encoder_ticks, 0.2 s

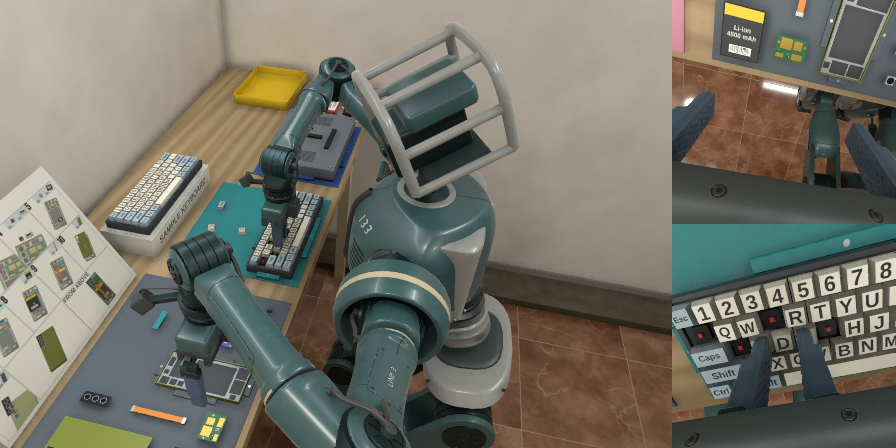R joints 110 41 -109 127 -81 77 -97, 340 -129 43, 0 0 -100, -1 -100 0, 23. L joints 10 111 18 125 -57 99 -141, 289 344 205, 0 0 -100, 0 -100 0, 110. Torso joints 263. Base. Camera 35 795 887, 14 -76 -64, -97 -22 4
3305,2513,812,3496,1131,2924,948,23,2158,3311,2250,3466,1402,3177,443,110,263,0,0,2048

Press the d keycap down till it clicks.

3308,2514,816,3496,1137,2927,946,33,2158,3311,2250,3466,1402,3177,443,110,263,0,0,2048
